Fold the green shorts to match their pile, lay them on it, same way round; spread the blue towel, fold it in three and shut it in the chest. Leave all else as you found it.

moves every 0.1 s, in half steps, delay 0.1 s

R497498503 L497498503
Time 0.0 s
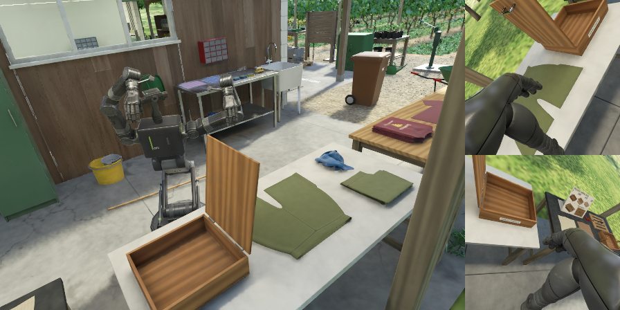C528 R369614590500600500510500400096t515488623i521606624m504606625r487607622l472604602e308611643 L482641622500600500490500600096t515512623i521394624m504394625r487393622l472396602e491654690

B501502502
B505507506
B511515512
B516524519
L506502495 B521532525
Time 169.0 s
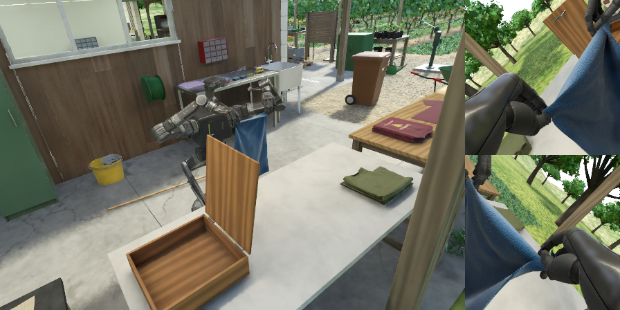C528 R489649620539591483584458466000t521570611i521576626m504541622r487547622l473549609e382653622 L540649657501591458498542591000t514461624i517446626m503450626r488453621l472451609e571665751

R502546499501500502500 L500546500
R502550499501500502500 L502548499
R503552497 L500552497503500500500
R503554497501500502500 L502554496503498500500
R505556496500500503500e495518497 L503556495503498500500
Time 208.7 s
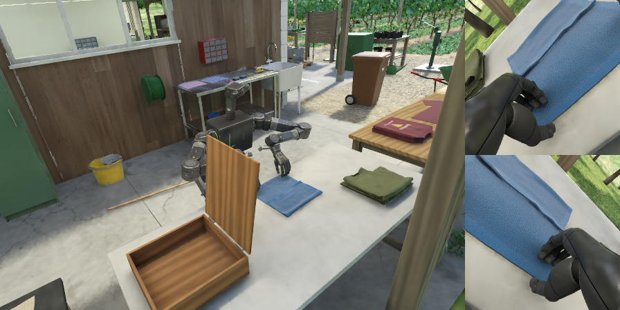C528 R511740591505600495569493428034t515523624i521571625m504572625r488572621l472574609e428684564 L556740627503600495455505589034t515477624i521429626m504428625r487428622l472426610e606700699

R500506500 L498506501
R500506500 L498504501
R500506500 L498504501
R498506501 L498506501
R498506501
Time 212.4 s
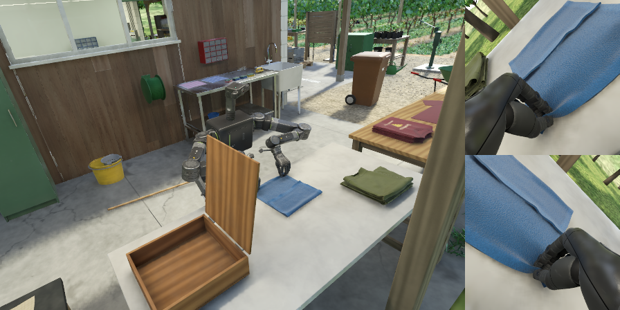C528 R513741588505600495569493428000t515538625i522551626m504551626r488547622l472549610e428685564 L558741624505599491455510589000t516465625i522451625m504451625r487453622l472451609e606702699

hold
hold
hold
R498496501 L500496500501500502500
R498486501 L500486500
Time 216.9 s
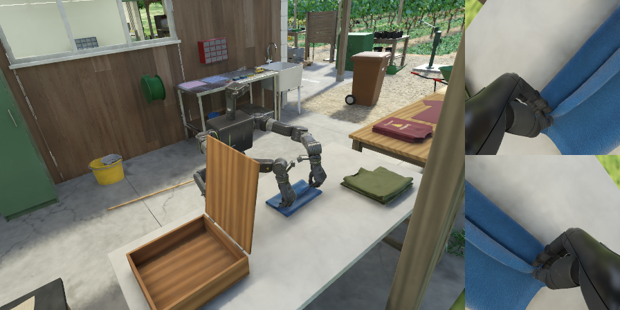C528 R549733542472592529564540434000t516539625i524551626m504550626r488547622l472549609e472679571 L593733577482592535459460582000t516465625i522450625m505452625r487453622l472451609e590688659

R506524492501500502500 L506524492
R505522493 L505522493501500502500
L503514497
hold
R497498503
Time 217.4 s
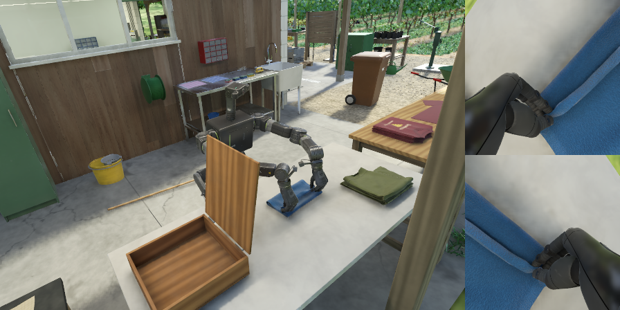C528 R551737540471591529563541435000t516539625i524551626m504550626r488547622l472549609e475681572 L595737576481591536459459582000t516465625i522450625m505452625r487453622l472451609e588689657

Rt503533484
hold
R498498501
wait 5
Rm501491495
Rt502527487i496487494m500495496r500503500l499503500 Lt502472488i498514494m499504497r500497500l499497501
Rt500510495i498501499m500505499r499510501l498511501 Lt500488495i499498499m499494499r500490500l499490501
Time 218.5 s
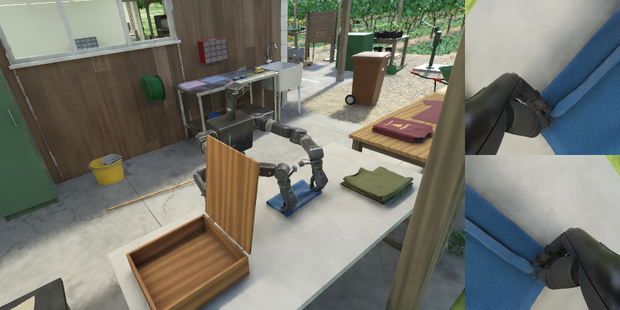C528 R550737540471591529563541435000t516539625i524551626m505550626r488547622l472549609e475682572 L595737576481591536459459582000t516465625i522450625m505452625r487453622l472451609e588689657

Rt499492499i498512500m499509499r500514500l500516500 Lt499504499i498487500m499484501r500480502l499484501
Rt500487500i499514499m500514500r500515500l501515500 Lt498510500i496484501m500487501r500487500l500483500
Rt500484501i499513499m500514501l501509499 Lt500513500i498485499m500486500r501493499l501490499
Rt500492501i499506500m500508501r500507500l501505499 Lt500507501i498492500m500494500r500496499l501495499
Rt500498500i500501500m500502500 Lt500502500i499498500m500497500
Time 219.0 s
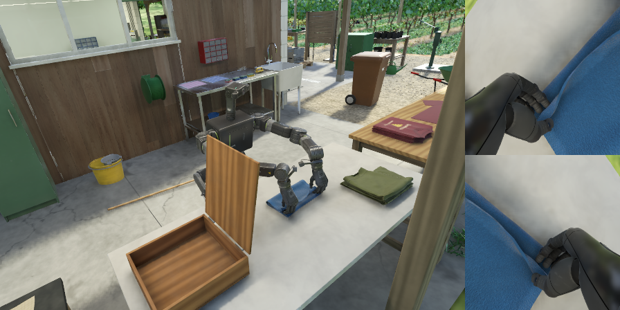C528 R550737540471591529563541435025t515527624i521567625m504567625r487565622l472567609e475682572 L595737576481591536459459582025t515473624i522433625m504434625r488436622l472432609e588689657

Lr500497500
Lt500499500
hold
R500498500499500498500 L500498500499500498500
R502498499496500495500 L500498497495500497500
R503498495495500494500 L503498495493500495500
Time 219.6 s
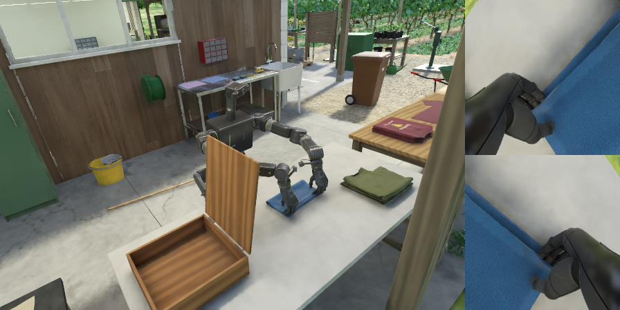C528 R551737540472592529564540434025t515526624i521567625m504567625r487567622l473569609e475682572 L595737575482592535459461582025t515473625i521433626m504433625r488433622l472431609e588689657

R505498493492500491500 L505498493490500495500
R506498492491500492500 L506498492490500495500
R506498492489500491500 L506500492488500495500e509500508
R507498489489500491500e492496497 L508498491488500492500
R507498486490500488500 L509498489486498493500
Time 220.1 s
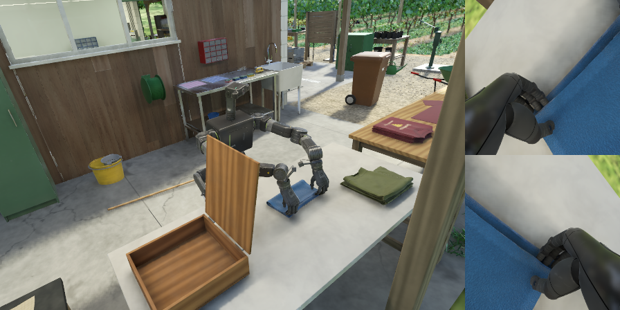C528 R553738537478595522566531432025t515526624i521567625m504567625r487567622l473569609e472682570 L597738573486595527457469585025t515473625i521433626m504433625r488433622l472431609e590690659

R510496487490500488500 L510496487485500492500
R510496487488502489500 L511498485485500492500
R513498484488502489500 L513498484485500492500
R513496481487500488500 L514498483485500492500
R513498481487500488500 L514498483485500492500
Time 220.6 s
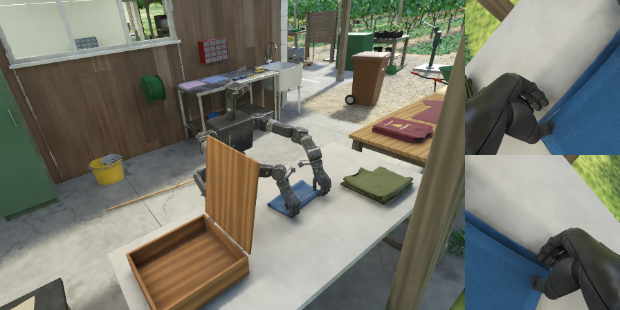C528 R556738533487598513568518429025t515526624i521567625m504567625r487567622l473569609e470682570 L600738568492598516455482588025t515473625i521433626m504433625r488433622l472431609e591691661

R513496481487500488500 L514496483485500492500
R510494484488500489500 L511492485485500492500
R508486488490500488500 L509486489486500493500
R506470492488500489500 L506470492486500493500
R503454495491500489500 L505456496488500495500
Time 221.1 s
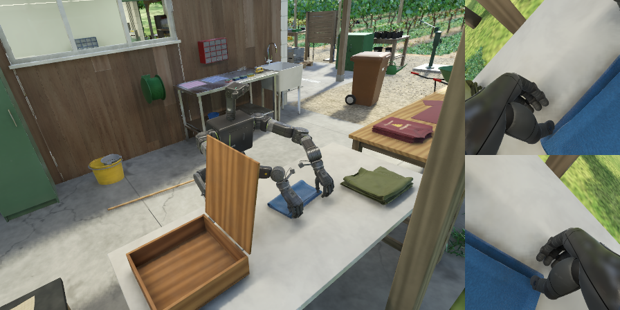C528 R559736529497600504569505428025t515526624i521567625m504567625r487567622l473569609e468682569 L603736564498600505455495589025t515473625i521433626m504433625r488433622l472431609e593692663

R499448498492500494500 L500448500490500495500
R495452504497500497500 L495452504496500498500
R492458509e496476498 L492458509500500500500
R490462513501500502500 L492460512
R489464518503500503500 L489464518503500500500
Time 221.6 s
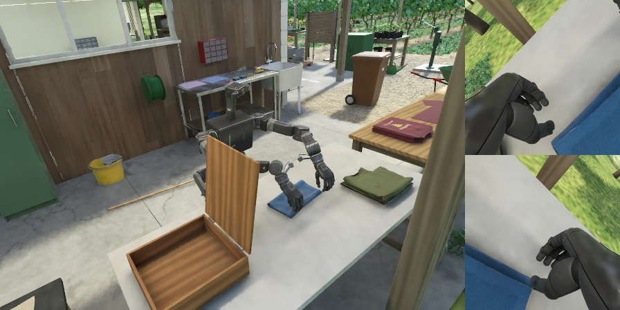C528 R558725529499600501569501428025t515526624i521567625m504567625r487567622l473569609e465677568 L603725565500600501455499589025t515473625i521433626m504433625r488433622l472431609e594688665

R485466523 L484466521
R483468523 L481470524503500503500
R481472524501500502500 L481472524
R481474524 L481474524e509484511
R482478526 L481478524503500500500
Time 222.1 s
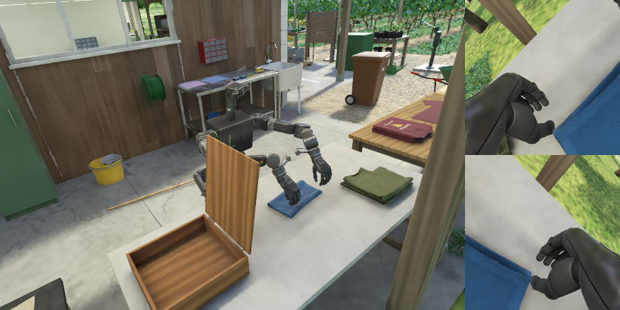C528 R555719534498600502569503428025t515526624i521567625m504567625r487567622l473569609e461673567 L599719570498600502454497589025t515473625i521433626m504433625r488433622l472431609e597685668

R486484520501500502500 L487484519
hold
L498498504
hold
hold
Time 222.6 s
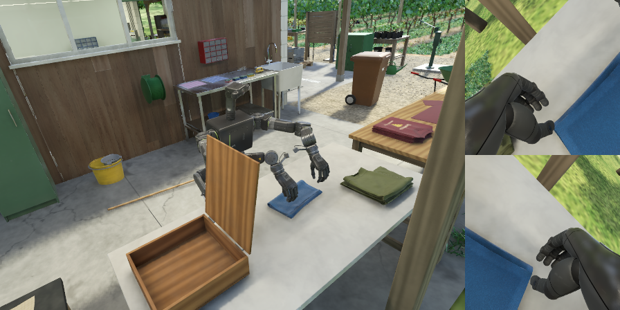C528 R553717536497600503569504428025t515526624i521567625m504567625r487567622l473569609e459672566 L597717572499600504454496589025t515473625i521433626m504433625r488433622l472431609e598684669

hold
hold
L497496503
R500496503
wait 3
R500500500500496500500t500496500i500504500m500504500r500504500l500505500 L494502500500498500500t500503500i500497500m500497500r500497500l500496500
R502504499500492500500t500491500i500510500m500510500r500510500l500510500 L490510495500496500500t500509500i500491500m500491500r500491500l500491500
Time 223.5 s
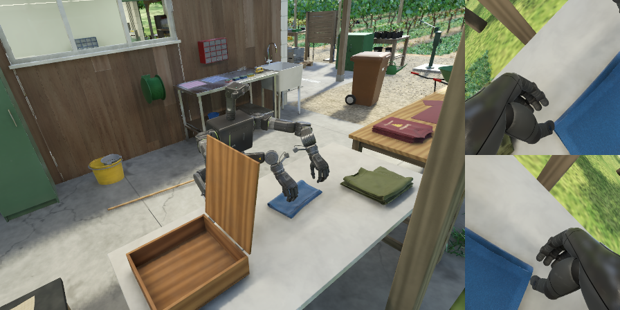C528 R553717537497600503570504428027t515526624i521568625m504568625r487568622l473570609e459672566 L597717572498600504454496589027t515474625i521432626m504432625r488432622l472430609e598684669

R503508497501490502500t500488500i500512500m500512500r500511500l500512500 L486516493501494502500t500512500i500488500m500488500r500490500l500488500
R503510497501488502500r500509500 L488518492501492502500r500491500
R503514497501488502500 L488520492501490502500
R503518497501486502500 L485524492501490502500t500502500
R504520499501484502500 L485526492503490500500
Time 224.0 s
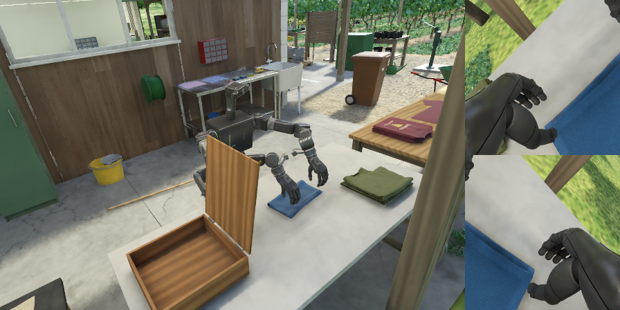C528 R554720536496600504576506435050t515514624i521579625m504580625r487580622l473582609e460675566 L594722570497600504449495586050t515485625i521421626m504421625r488420622l472418609e596686666

R505522496501484502500 L488526495504490502500
R503526497501484502500 L488528495503490503500
R503528497501484502500 L489528496503490503500
R504528499501484502500 L493528498501492502500
R504530499501484502500 L494528500503492500500
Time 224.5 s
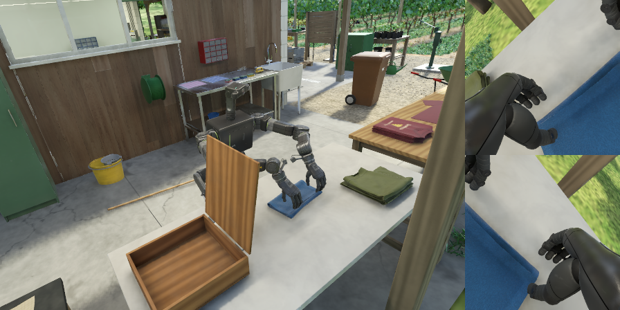C528 R556727535493600504584508446050t515514624i521579625m504580625r487580622l473582609e462679567 L592729568495600507442492581051t515486625i521421626m504420625r488420622l472418609e593689663

R503530500501486502500 L493530501
R503532500501488502500e514514504 L493528501501496502500
R501534502503492503500 L496524501501496502500
R500532500500494503500 L496522501
R501532502500494503500 L498522501501498502500
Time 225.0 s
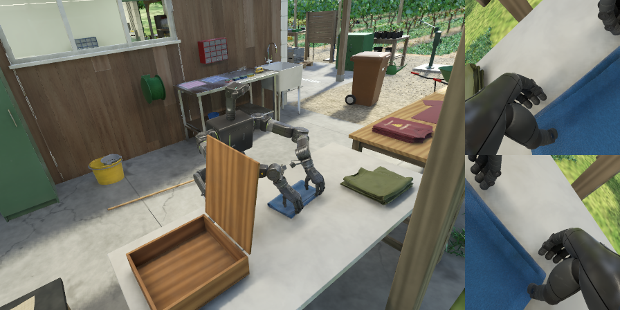C528 R556735534491599505588510454050t515514624i521579625m504580625r487580622l473582609e464682567 L591736568494599508439490579051t515486625i521421626m504420625r488420622l472418609e592692662

R500528500500494503500 L498518501501498502500
R500516503501496502500 L498510501
R500504503
hold
hold
hold
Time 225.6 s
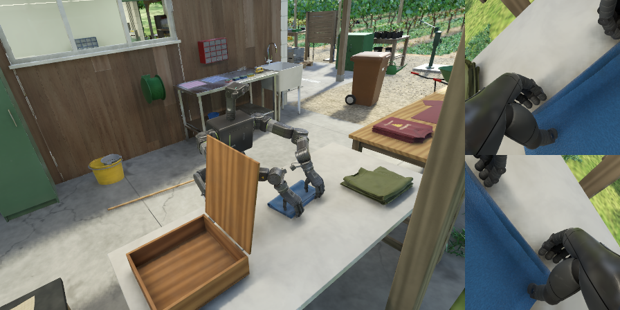C528 R557739534490599505589511456050t515514624i521579625m504580625r487580622l473582609e465685568 L590738568493599509439489578051t515486625i521421626m504420625r488420622l472418609e591693662

R498500501 L500500503
R497502503 L500502503
R497506503 L500506503
R497506503 L498506501
R498506501 L497506503
R498506501 L497506503
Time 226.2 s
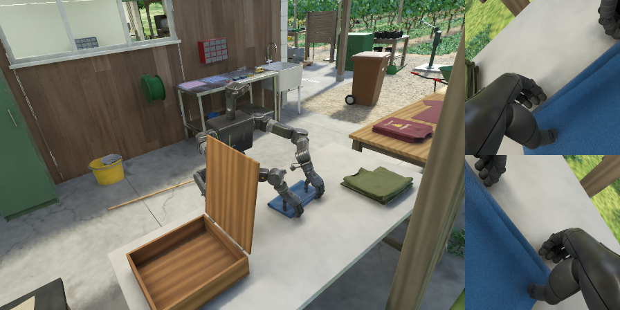C528 R556740534490599505589511456050t515514624i521579625m504580625r487580622l473582609e465685568 L590740568493599509439489578051t515486625i521421626m504420625r488420622l472418609e591694662

R497508503 L498508504
R497506503 L500508503
Lt500501500
R498506501
Rt500499500 L500508503
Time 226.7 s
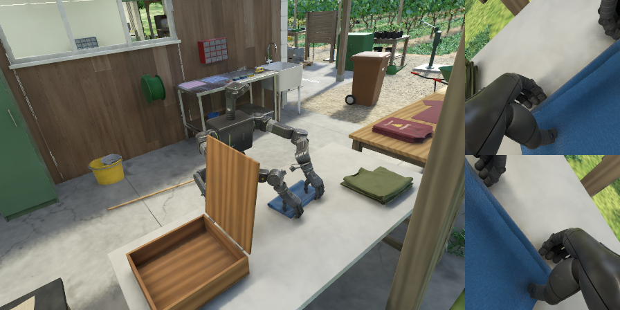C528 R556741534490599505589511456050t515515624i521580625m504580625r487580622l473582609e465686568 L590741568493599508439489578050t515486624i521421626m504421625r488420622l472418609e591695662

hold
Rt500499500 Li500499500
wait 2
R497506503t500505500i500495500m500495500r500495500l500494500 L498506504t500495500i500505500m500505500r500505500l500505500
R495506504500500503500 L497506505504500502500
R493506504502500506500m500495500r500495500l500494500 L495506507505500503500m500505500r500505500l500505500
R493506504502500506500t500505500i500496500m500495500r500494500l500494500 L495506507505500503500t500495500i500505500m500505500r500506500l500505500
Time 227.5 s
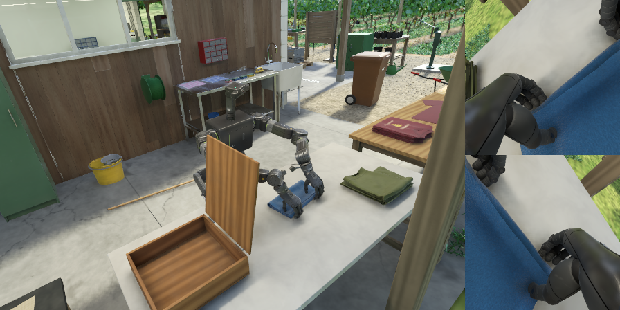C528 R556741535489599505589512456044t515516624i521576625m504575625r487576622l473576609e466686568 L590741568492599509439488578044t515484624i521424625m504425625r488425622l472423609e591695662

R493506504502500506500i500496500r500494500l500494500 L495506507505500503500t500495500i500505500m500505500r500506500l500505500
R491506505502500506500t500504500i500496500m500496500r500494500l500495500 L495506507505500503500i500505500m500505500r500506500l500505500
R491506505504500507500t500504500i500496500m500496500r500494500l500495500 L497506508505500503500t500495500i500505500m500505500r500506500l500505500
R491506505t501504500i500496500m500496500r500494500l500495500 L495506510507500505500t501495500i500505500m500505500r500506500l500505500
R491506505502498506500t500504500i500496500m500495500r500494500l500495500 L495504510508500503500t501494500i500505500m500505500r500506500l501505500
